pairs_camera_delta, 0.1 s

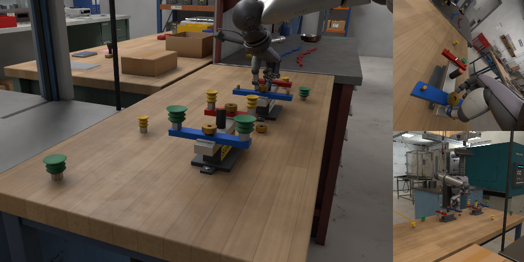R 171 -117 928, -2 93 36, 72 -24 65, 20, tips 13 17 104, 13 62 105, 5 36 62, -8 34 56. Base. Camera 1204, 2 -93 -37

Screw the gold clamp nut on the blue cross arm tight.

position x=-1 y=+1 z=-1 rotation rx=+0.1 ry=-9.8 rz=-3.8 grip=+1 thumb thumb_x=+0 thumb_y=+0 thumb_z=+0 index index_x=+0 index_y=+0 index_z=+0 middle middle_x=+0 middle_y=+0 middle_z=+0 ring ring_x=+0 ring_y=+0 ring_z=+0
